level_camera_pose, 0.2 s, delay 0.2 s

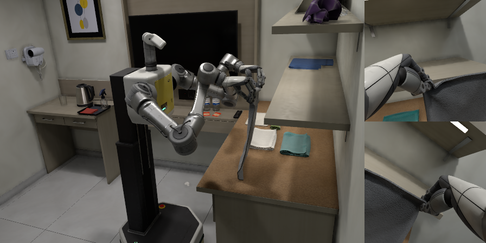R 281 454 1400, 49 87 -9, 81 -49 -31, 0, tips 17 41 135, 26 53 135, 10 57 138, -11 52 132. L 369 454 1615, 23 75 -62, -88 43 19, 0, tips 17 -39 135, 26 -53 135, 8 -54 137, -11 -51 132. Base. Camera 887, -2 36 93, 100 7 0
R570614600549587491581451469000t500500500i500500500m500500500r500500500 L592613654523575438412543519000t500500500i500500500m500500500r500500500 B500500500

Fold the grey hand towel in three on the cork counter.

R573624599549586490581450469000t505536482i495483492m496485492 L595624653524575439412544519000t505465483i494518491m497513493
